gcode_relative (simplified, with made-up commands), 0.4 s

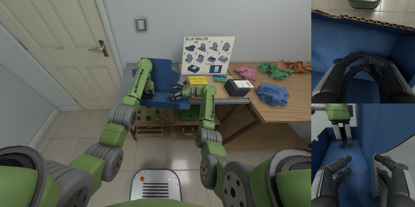R 655 -109 899, 33 87 -37, 94 -34 5, 54, tips 18 -34 146, 18 35 147, -18 34 147, -18 -40 147. L 626 56 876, -1 -5 -100, -3 100 -5, 0, tips 18 5 144, 18 -5 145, -18 -5 145, -18 4 144. Base. Camera 105 -1 1459, 61 1 -79, 1 -100 0

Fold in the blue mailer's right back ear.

T1 G91 G1 X-14.4 Y-36.4 Z-1.1 A0.4 B2.1 C-5.5 S54.0
